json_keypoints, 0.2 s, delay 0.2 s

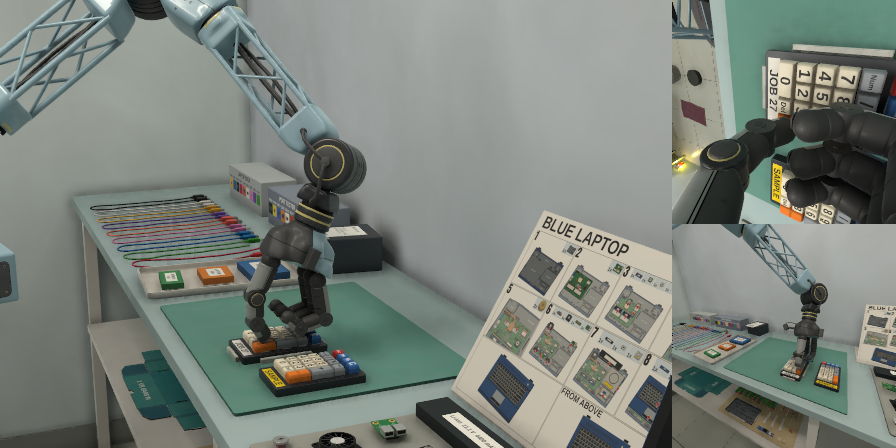R 481 -361 54, -42 10 -90, 88 -19 -43, 0, tips 0 0 175, 30 14 132, 0 14 132, -30 14 133. Camera -206 -1581 561, 54 81 -24, 83 -56 -1
{"arm": {"points": [531.4, -372.5, 162.5, 472.0, -359.0, 58.7, 489.6, -362.8, 50.0], "thumb": [0.0, -0.4, 175.2], "index": [30.3, 14.4, 132.4], "middle": [0.0, 14.1, 132.2], "ring": [-30.3, 14.0, 132.5]}}

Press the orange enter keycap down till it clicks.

{"arm": {"points": [526.7, -354.6, 165.9, 467.4, -341.3, 62.0, 485.0, -345.1, 53.3], "thumb": [0.0, 1.6, 176.0], "index": [30.3, 14.4, 132.6], "middle": [0.0, 14.4, 132.1], "ring": [-30.3, 14.1, 132.8]}}
